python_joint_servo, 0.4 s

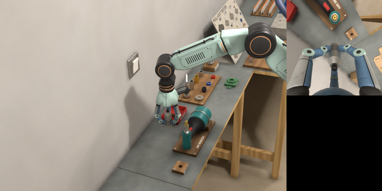R joints -25 32 74 -4 65 -91, 525 240 1011, 1 0 -100, -46 89 -1, 24, tips 0 -19 146, 17 11 146, -18 10 146. Torso joints 263. Base. Camera -221 1320 1983, 52 -66 -54, -81 -58 -8
arm.servo_j([-0.432, 0.565, 1.292, -0.077, 1.141, -1.587])
arm.gripper.move(0.024)
arm.move_thumb(0.000, -0.019, 0.146)
arm.move_index(0.017, 0.011, 0.146)
arm.move_middle(-0.018, 0.010, 0.146)
torso.move(0.263)
base.move(0.000, 0.000, 0.000)

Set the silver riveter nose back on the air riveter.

arm.servo_j([-0.378, 0.403, 1.478, -0.068, 1.117, -2.480])
arm.gripper.move(0.009)
arm.move_thumb(0.000, -0.005, 0.140)
arm.move_index(-0.001, -0.001, 0.135)
arm.move_middle(0.000, 0.000, 0.136)
